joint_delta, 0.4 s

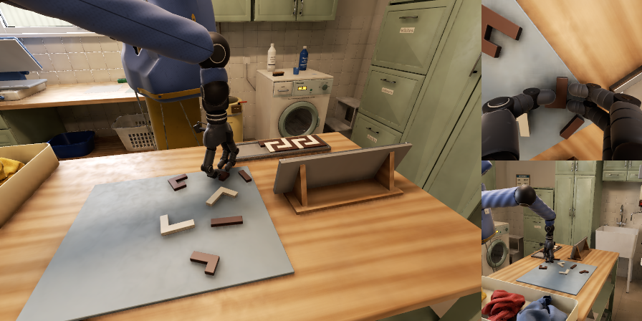R joints 102 37 -117 115 -68 0 53, 671 -176 21, 0 0 -100, -39 92 0, 19, tips 0 -21 159, 15 20 160, -15 20 160. Torso joints 676. Camera 1202 -486 430, -69 51 -52, 60 80 -1

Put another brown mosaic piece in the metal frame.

R496500499499503495499494t500506500i500495500m500495500
